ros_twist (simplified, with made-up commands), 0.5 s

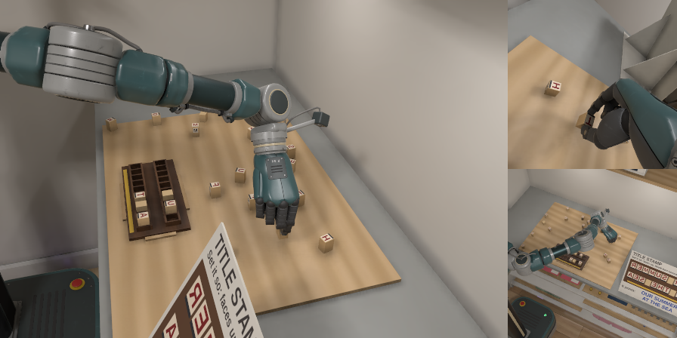R 625 -427 60, 0 0 -100, -9 -100 0, 8, tips 15 29 124, 16 61 125, 6 44 71, -10 40 63, -21 39 57. Base. Camera 390 -1030 643, 23 78 -58, 96 -27 1

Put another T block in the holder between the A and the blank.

twist: {linear: {x: -0.124, y: 0.064, z: 0.091}, angular: {x: 0.00, y: 0.00, z: -0.74}}
gripper: {position: 0.000}
thumb: {thumb_x: 0.000, thumb_y: 0.000, thumb_z: 0.000}
index: {index_x: -0.001, index_y: -0.002, index_z: 0.000}
middle: {middle_x: 0.000, middle_y: 0.000, middle_z: -0.008}
ring: {ring_x: 0.000, ring_y: 0.001, ring_z: -0.008}
little: {little_x: 0.000, little_y: 0.000, little_z: -0.005}
cmd_vel: {linear: {x: 0.000, y: 0.000}, angular: {z: 0.000}}
